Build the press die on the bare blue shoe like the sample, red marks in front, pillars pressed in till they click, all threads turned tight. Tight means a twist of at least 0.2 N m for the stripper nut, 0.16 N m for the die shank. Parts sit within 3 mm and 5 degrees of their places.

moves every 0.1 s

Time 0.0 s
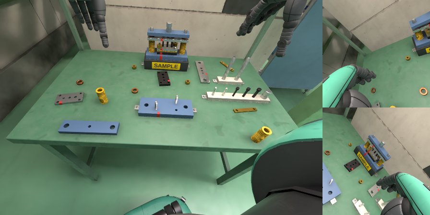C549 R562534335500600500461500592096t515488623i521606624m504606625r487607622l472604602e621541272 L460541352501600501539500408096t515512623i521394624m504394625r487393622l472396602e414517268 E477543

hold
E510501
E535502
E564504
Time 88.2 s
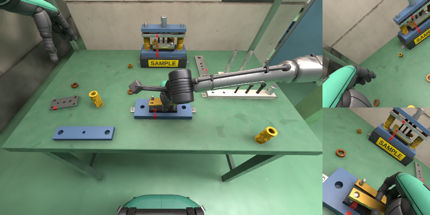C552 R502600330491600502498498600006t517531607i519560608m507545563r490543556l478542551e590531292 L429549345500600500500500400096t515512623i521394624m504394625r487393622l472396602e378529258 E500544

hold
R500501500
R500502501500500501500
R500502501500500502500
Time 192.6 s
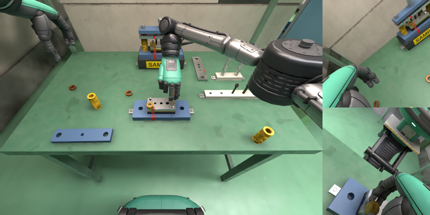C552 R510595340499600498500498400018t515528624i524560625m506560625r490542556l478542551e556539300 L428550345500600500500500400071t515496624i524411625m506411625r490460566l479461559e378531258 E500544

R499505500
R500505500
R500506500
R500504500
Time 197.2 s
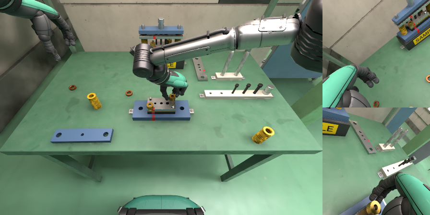C552 R510597340502600500584498554024t514526624i524564626m507566626r489543556l478542551e564518299 L428551345500600500500500400071t515496624i524411625m506411625r490460566l479461559e378531258 E500544

R500499499500440500500t500499500m499505499r500498506l501498505e544485487
R501500499500441500500m499502500r500499504l500498504
R501500499500441500500r500499507l501498504e548494481
R501500499500443500500l501498503
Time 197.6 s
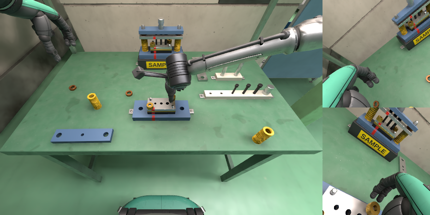C552 R510597340502600501500499600031t514524624i524569626m506570625r490541562l478539555e584514292 L428551345500600500500500400071t515496624i524411625m506411625r490460566l479461559e378531258 E500544

R501499500500445501500i499500500l501499503e534495480
R501500501500453501500r500500502e520490485
R501499501500464501500e507487491
R501500501500472501500l500501501
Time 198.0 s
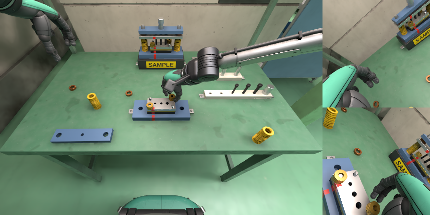C552 R509597339501600502440499580031t514524624i523569626m506570625r490540565l479538558e593510286 L428551345500600500500500400071t515496624i524411625m506411625r490460566l479461559e378531258 E500544

R501499502500475501500
R501500502500475500500l500501501e512519499
R502500501501473499500e518539500
R503501500500470499500t501501501e516550501
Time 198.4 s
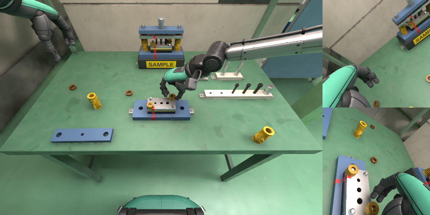C552 R510597339500600502412499548031t514524624i523569626m506570625r490540566l478539559e597516286 L428550345500600500500500400071t515496624i524411625m506411625r490460566l479461559e378531258 E500544

R502500501500469500500e508547502
R501501500500466500500e499546504
R501502499500456500500e485543511
R501501500500446500500
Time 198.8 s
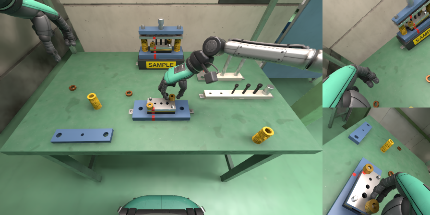C552 R510597340499600502400499496030t515525625i523569626m506570625r490540566l478539559e596536288 L428551345500600500500500400071t515496624i524411625m506411625r490460566l479461559e378531258 E500544

R500500501500441500500
R499499501500439500500e444504525
R498499500500439500500e437496523
R498499500501440499500
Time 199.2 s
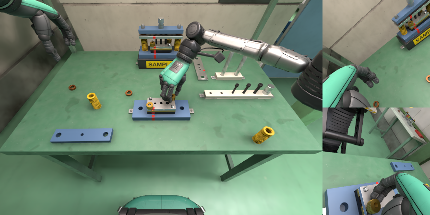C552 R510597340496600499439497421030t515525625i523569626m506570625r490540566l478539559e575540298 L428550345499600500500500400071t515496624i524411625m506411625r490460566l479461559e378531258 E500544

R499498500501440499500e436492511
R499499500501440498500
R499498501502440498500e452489501
R499498501502445498500e467486499
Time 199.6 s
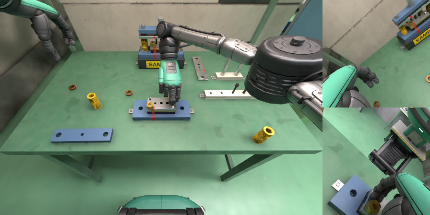C552 R510597339497600497522498403030t515525625i523569626m506570625r490540566l478539560e552537300 L428550345500600500500500400071t515496624i524411625m506411625r490460566l479461559e378531258 E500544

R500497501502466498500
R501498501
hold
hold
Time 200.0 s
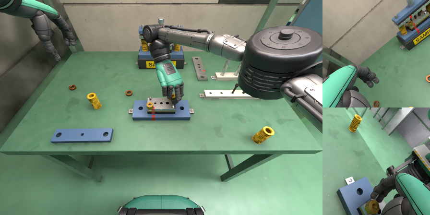C552 R510597340499600498550499413030t515525625i523569626m506570625r490540566l478539560e548535300 L428550345500600500500500400071t515496624i524411625m506411625r490460566l479461559e378531258 E500544

hold
R500500500500500500500
R499499500
hold
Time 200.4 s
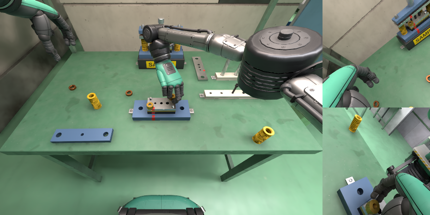C552 R510597340499600498550499413030t515525625i523569626m506570625r490540566l478539560e548535300 L428550345500600500500500400071t515496624i524411625m506411625r490460566l479461559e378531258 E500544

hold
Rt500502500i500499500m500499500
R500500500500501500500t500506500i500495500m500495500
R500500500500502500500t500506500i500494500m500495500
R500500500500505500500t500506500i500494500m500495500
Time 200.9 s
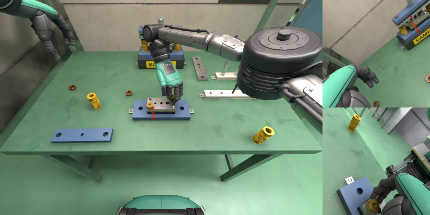C552 R509597340499600498548499412021t515529625i524566626m506565626r490540566l478539560e547535300 L428550345500600500500500400071t515496624i524411625m506411625r490460566l479461559e378531258 E500544

R500499500500511500500t500501500i500500499m500495500
R501500500500530500500t500505499i500496499m500498499e513502500
R501500500501549500500t501513496i499492498m500495498r500500498l501500498
R502500500500558500500t503520493i499489497m500493496r500500497e546503499
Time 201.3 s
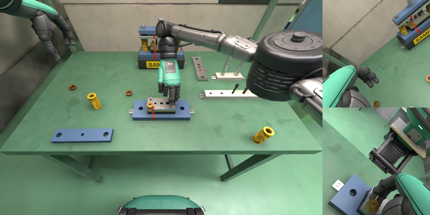C552 R510597340499600499509499400019t514530625i524565626m506564625r490540566l479539559e554536301 L428551345500600500500500400071t515496624i524411625m506411625r490460566l479461559e378531258 E500544

R503500500500560501500t504523492i498487496m500491496l501500497
R502499499500561501500r500500497e565500490
R502499499500561501500r500500497l501500498
R501499499500560501500t506521492l500500498e562494478
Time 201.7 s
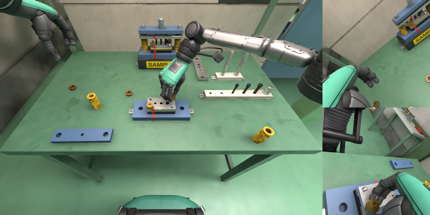C552 R510597340499600501421500438017t513532624i525564625m506563625r490540561l479539556e578537297 L428550345500600500500500400071t515496624i524411625m506411625r490460566l479461559e378531258 E500544

R501499499501559501500r500500497l500500498
R500499499501556501500e545484476
R499498499501551502500r500501497l500501498e532475480
R499498499501544502500
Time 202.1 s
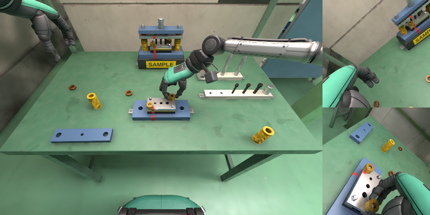C552 R510597340500600503401499512017t515531624i525564625m507563625r490540558l479540553e597529288 L428550345500600500500500400071t515496624i524411625m506411625r490460566l479461559e378531258 E500544

R498498499501536501500e507467491
R498498499500532501500r500501498l500501498
R498498499500530500500e495475498
R498498499500530500500e498491499
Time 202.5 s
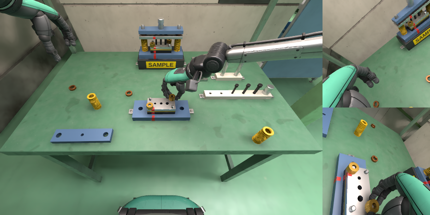C552 R510598339501600502417499556017t514531624i525563625m506563625r490541556l478541551e598518285 L428551345500600500500500400071t515496624i524411625m506411625r490460566l479461559e378531258 E500544

R498498499500532500500t506523492r500502499l500501500e502511501
R498498500500534500500e502519503
R498498500501536500500
R497498500501544500500
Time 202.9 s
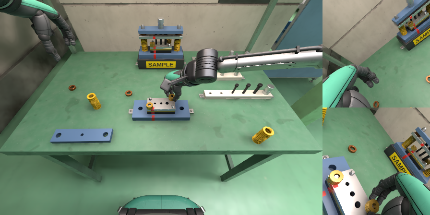C552 R510598339501600502456499590017t515531624i525563625m506563625r490543556l478542551e598522286 L428550345499600500500500400071t515496624i524411625m506411625r490460566l479461559e378531258 E500544

R496498501501554500500e468504521
R496498501501559500500e455502525
R497498501501561500500e450505524
R497498502500561500500
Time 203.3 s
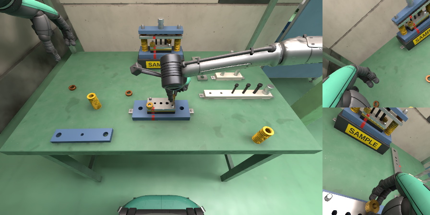C552 R510598339502600501528499596017t514531624i524563625m506563625r490543556l478542551e582524295 L428550345499600500500500400071t515496624i524411625m506411625r490460566l479461559e378531258 E500544

R497498502500561499500e447515517
R497499501499560499500e447507512
R498499501499560499500t508523492e452504507
R498499501499561499500e455501503
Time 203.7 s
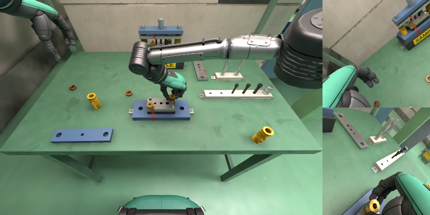C552 R510598340502600499596499528017t515531624i524563625m506563625r490543556l478542551e562528301 L428550345499600500500500400071t515496624i524411625m506411625r490460566l479461559e378531258 E500544

R499499501499558500500e458494501
R499498501500538500500e474491499
R499498501500515500500
R499499501499503500500
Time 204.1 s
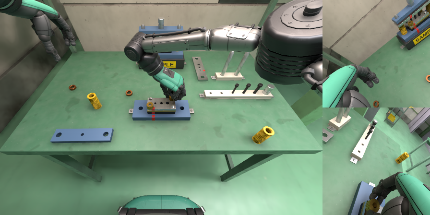C552 R510597340501600499599499484017t516532624i525564626m506564625r490543556l478542551e551526301 L428551345500600500500500400071t515496624i524411625m506411625r490460566l479461559e378531258 E500544

hold
hold
R500500500500500500500
hold
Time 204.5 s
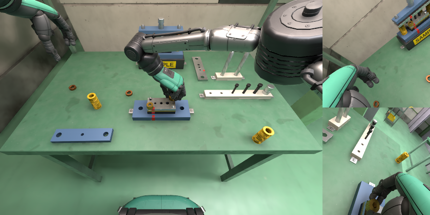C552 R509597340501600499599499483017t517532624i525564626m506564625r490543556l478542551e551526301 L428550345500600500500500400071t515496624i524411625m506411625r490460566l479461559e378531258 E500544

Rt505521493i497487496m499490496
hold
R500500500500500500500
hold
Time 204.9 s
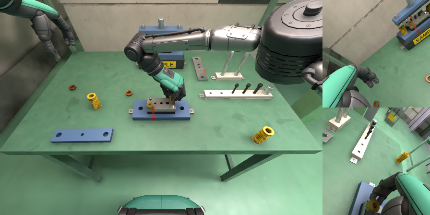C552 R509597340501600500599499483017t517532624i524564626m505563625r490543556l478542551e551526301 L428550345500600500500500400071t515496624i524411625m506411625r490460566l479461559e378531258 E500544

hold
hold
Rt503521493
R500500501498497500500t502511497i499493498m500496498
R499499501498491500500t501500500i500499500m500499500
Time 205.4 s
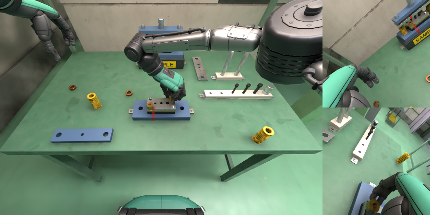C552 R509597340501600499599499485017t517532624i524565626m505563625r490543556l478542551e551526301 L428550345500600500500500400071t515496624i524411625m506411625r490460566l479461559e378531258 E500544

R499498501499477499500t500499500i500501500m500501500
R499498501499458499500t500498500i500501500m500501500e518483498
R499499500499445499500t500498500i500502500m500501500
R500499499499440500500t500497500i500503500m500501499e534477494
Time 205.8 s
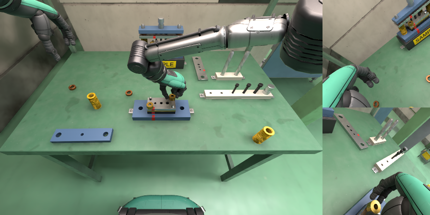C552 R509597340503600499588498548023t517529625i524567626m505567626r490543556l478542551e558520300 L428550345500600500500500400071t515496624i524411625m506411625r490460566l479461559e378531258 E500544

R500499499500440500500t499495500i500503500m501504500r500498504l501498502
R500499498500441500500m501504500l500499503e544482488
R500500498500441500500m501502500r500498507l501498505
R501499499500441500500t499499500l500499504e549491481
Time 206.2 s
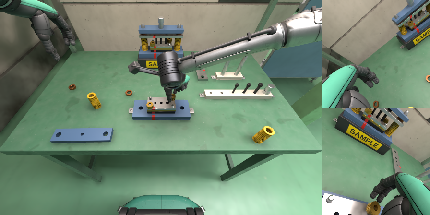C552 R509597339503600501518499598030t516525625i524569626m506570625r490541562l478540555e577513295 L428550345500600500500500400071t515496624i524411625m506411625r490460566l479461559e378531258 E500544

R501499500500441500500m500499500r500500504
R501500499500442500500m500499500r500500502l500500502e539498480
R502500500501449500500r500500502
R501499501501462500500l501500502e508486490
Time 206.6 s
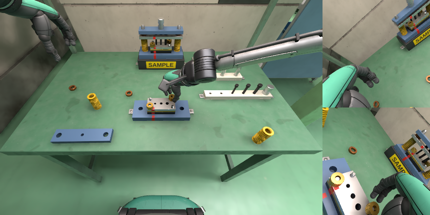C551 R509597339502600503442499582030t515524625i524569626m506569625r490541565l478540558e592511287 L428551345500600500500500400071t515496624i524411625m506411625r490460566l479461559e378531258 E500544

R501501501500472500500r500500501
R500500502499475500500
R501500502499476500500e508510499
R501499501500475500500e520534500
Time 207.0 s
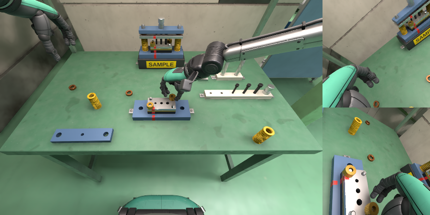C552 R510597339501600503417499555030t515524625i524569626m506569625r490541566l479540559e593508286 L428550345500600500500500400071t515496624i524411625m506411625r490460566l479461559e378531258 E500544

R502501500500472500500e522549500
R503501501500470500500e514549501
R502500501500470500500e504544503
R501501499500462500500e494545507
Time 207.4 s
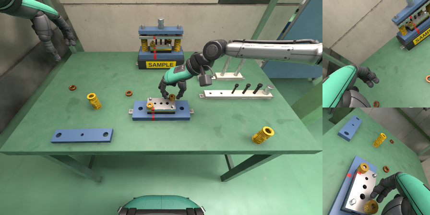C552 R510597340500600503401499514030t515524625i524569626m506569625r490541566l479540559e599528286 L428551345500600500500500400071t515496624i524411625m506411625r490460566l479461559e378531258 E500544

R501501500500450499500
R501501500500443500500
R499499501500440500500
R499500500500439499500
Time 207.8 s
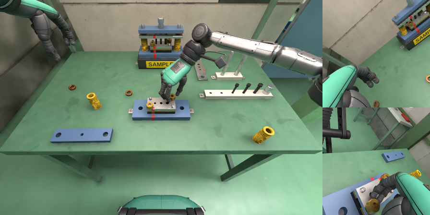C552 R510597340497600501423498436030t515524625i524569626m506569625r490541566l479540559e585540294 L428550345499600500500500400071t515496624i524411625m506411625r490460566l479461559e378531258 E500544

R498500499500440499500e435495521
R498499500500440499500
R499498501501440499500e438490508
R499499500501440498500
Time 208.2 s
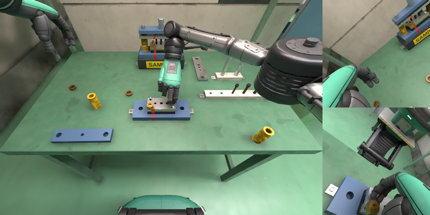C552 R510598339496600498501498400030t515524625i524569626m506569625r490541566l479540559e559539300 L428551345499600500500500400071t515496624i524411625m506411625r490460566l479461559e378531258 E500544

R500497501502440498500e459488501
R500498501501455498500
R500498502501478498500
hold
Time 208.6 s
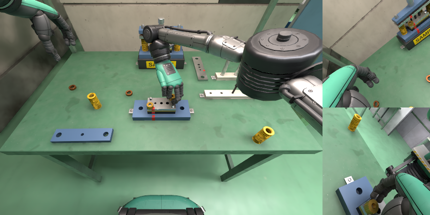C552 R509597340498600497550498413030t515524625i524569626m506569625r490541566l479540559e548536300 L428550345500600500500500400071t515496624i524411625m506411625r490460566l479461559e378531258 E500544

R501499501
hold
hold
hold
R500499500501501500500t500505499i500494499m500497500
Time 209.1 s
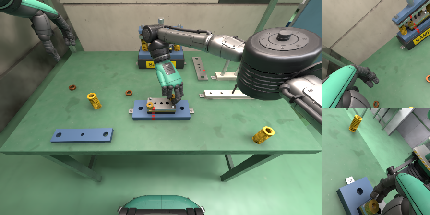C552 R510597340499600497551498414030t515524625i524569626m506569625r490541566l479540559e547535300 L428550345500600500500500400071t515496624i524411625m506411625r490460566l479461559e378531258 E500544

R500499500501503500500t500506499i500493499m500495500
R501500500500506500500t500505500i500494500m500495500
R501500500500511500500t500503500i499500500m500495500
R500500500500529500500t500498500i500501500m500495500e511501500
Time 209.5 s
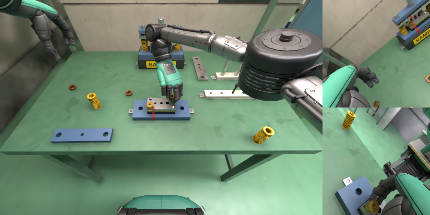C552 R510597340499600498542499409021t515528625i524564626m506564625r490541566l479540559e549536300 L428550345500600500500500400071t515496624i524411625m506411625r490460566l479461559e378531258 E500544

R500500500501549501500t500501500i500497500m500499500
R502500501501558501500t501509498i499492498m500497498r500500499l500500499
R502500501500560501500t502518495i498489497m500493496r500500497l500500497e556503496
R501500500500561501500t502521493i498488496m500490495
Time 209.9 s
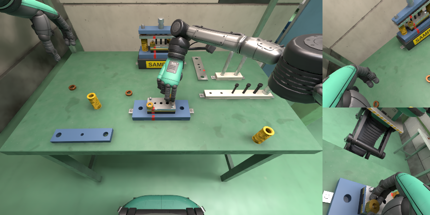C552 R510597340498600501466500406018t515530624i524563626m506563625r490541564l479540558e565537300 L428550345500600500500500400071t515496624i524411625m506411625r490460566l479461559e378531258 E500544

R501499500500561501500r500500497e565497483
R501499500501561502500r500500497l501501498
R501499500501560502500m499490496l501501498e556489475
R500499500501555502500r500500497l500501498
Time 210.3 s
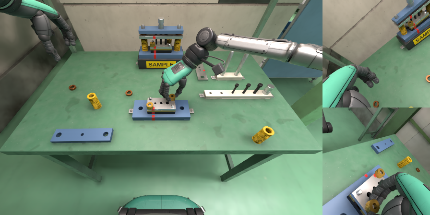C552 R510597340499600503403500477017t514531624i524563626m506563625r491541561l479540555e590535292 L428550345500600500500500400071t515496624i524411625m506411625r490460566l479461559e378531258 E500544

R500498501501549502500e530477481
R499498501501544502500r499501497l500500498
R499498501501537501500e506468492
R499498501501532501500r500501498l500501498
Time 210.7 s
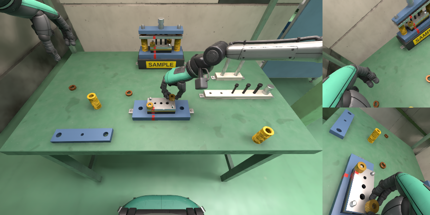C552 R510598340500600504407499536017t515530624i524563626m506562625r490541558l479541552e599524286 L428550345500600500500500400071t515496624i524411625m506411625r490460566l479461559e378531258 E500544

R499498500501530501500e497474497
R499499500500531501500m500493497r500501499e499494499
R499499500500533500500e503515501
R499498501500535500500e502521503
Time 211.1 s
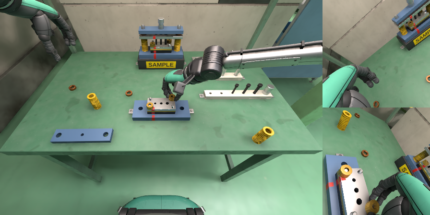C552 R510598339501600503428499570017t514530624i524562625m506562625r490542556l478542551e599521285 L428550345500600500500500400071t515496624i524411625m506411625r490460566l479461559e378531258 E500544

R499498501501538501500
R499498501501546500500
R498498502501555500500e466504522
R498498502501560500500
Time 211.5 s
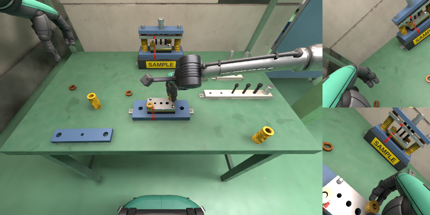C552 R510598339502600502497498600017t513530624i524562625m506562625r490542556l478542551e592525291 L428550345499600500500500400071t515496624i524411625m506411625r490460566l479461559e378531258 E500544

R499498501501561500500t505521493m500492497r500501499l500500499e449508524
R499498501500561500500
R499499501500561500500e447510516
R499499501500561500500e448504511
